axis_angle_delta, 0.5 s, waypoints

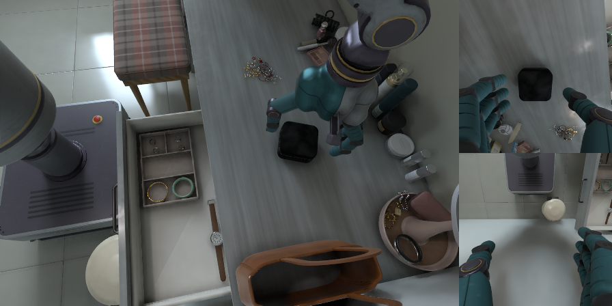R 550 55 1093, 0 0 -100, 0 100 0, 202, tips 0 -119 232, 37 116 235, 0 116 235, -37 116 235. L 289 909 854, 0 -1 -100, -35 -94 1, 139, tips 0 85 232, 37 -82 235, 0 -82 235, -37 -82 235. Camera 551 634 1434, -37 11 -92, 18 98 5

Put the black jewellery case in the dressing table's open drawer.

right position: 0.0 0.1 0.0
left position: 0.3 0.0 -2.5; rotation: 0.63 -0.59 -0.51 0.2; gripper: 11.5; thumb: 0.0 -1.2 0.0; index: 0.0 1.4 0.0; middle: 0.0 1.3 0.0; ring: 0.0 1.3 0.0
